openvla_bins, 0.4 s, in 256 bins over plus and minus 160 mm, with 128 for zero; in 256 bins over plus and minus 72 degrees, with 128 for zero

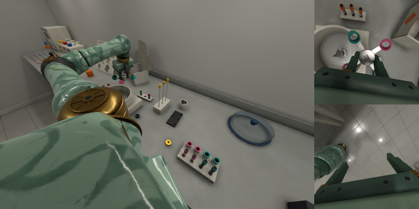R 389 685 -248, 0 73 68, 43 62 -66, 110. L -217 -183 684, -23 54 81, 70 -49 53, 40. Base. Head 65 43. Camera 528, 0 -73 -68

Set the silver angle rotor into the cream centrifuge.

128 128 128 128 128 128 255 128 128 128 128 128 128 73 170 75 139 128 128
